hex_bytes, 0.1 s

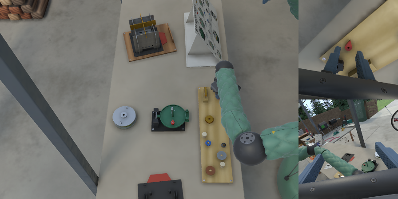R 334 923 1092, -74 7 -66, -66 12 75, 110. L 225 1434 947, 0 100 0, -83 0 -56, 33. Camera 1484, -9 83 55, 99 10 0

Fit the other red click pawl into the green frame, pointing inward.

8008008018008008000008007FF827800800800B2D
